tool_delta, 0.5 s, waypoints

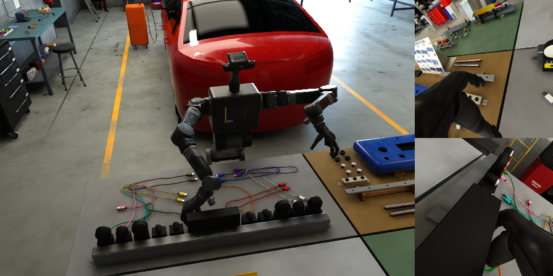R -107 1146 1028, 3 99 -12, -99 1 -16, 24, tips 15 27 125, 23 66 126, 6 65 125, -10 41 61, -22 40 56. L 563 976 1331, -9 99 -10, -75 0 66, 96, tips 15 12 123, 24 -105 124, 6 -106 125, -10 -40 66, -21 -39 60. Base. Camera 1191, -2 55 84, 100 3 0

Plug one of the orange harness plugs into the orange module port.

R469499497499501500499t500500500i500500500m500501501r500500504l500500502 L500500500t500500500i500500500r500500500l500500500
